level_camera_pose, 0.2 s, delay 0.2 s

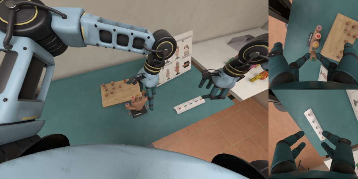R 350 366 232, 0 100 0, 14 0 99, 45, tips 19 -31 131, 19 31 131, -19 31 131, -19 -31 131. L 33 358 216, -21 96 -16, -61 0 80, 112, tips 19 84 122, 19 -84 122, -19 -14 131, -19 14 131. Base. Camera 567, 0 83 55, 100 0 0
R587592308500600500514500599045t500500500i500500500m500500500r500500500 L508589304479596484439500580112t500500500i500500500m500500500r500500500 B500500500

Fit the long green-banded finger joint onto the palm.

Rt500499500i500501500m500501500 L507590303479597484439500579112m500513495r500487495
